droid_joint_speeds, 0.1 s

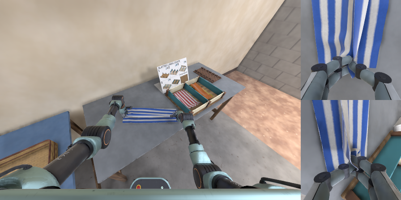R joints 12 0 75 1 -50 -1, 621 -232 57, 60 2 -80, 80 0 60, 0, tips 0 1 142, 12 4 148, -12 -2 146. L joints 41 -1 37 0 -69 0, 642 225 51, 16 -1 -99, -99 1 -16, 0, tips 0 4 143, 12 -6 144, -12 -6 146. Torso joints 831. Base. Head 0 48. Camera 131 0 811, 67 0 -74, 0 -100 0

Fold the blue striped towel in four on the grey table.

[0.13, -0.01, 0.09, 0.00, -0.18, 0.00, 1.00, 0.000, 0.000, 0.000, 0.000, 0.000, 0.000, 0.000, 0.000, 0.000, -0.18, 0.01, 0.48, 0.04, -0.10, 0.02, 1.00, 0.000, 0.000, 0.000, 0.000, 0.000, 0.000, 0.000, 0.000, 0.000, 0.001, 0.000, 0.000, 0.00, 0.00, 0.00]
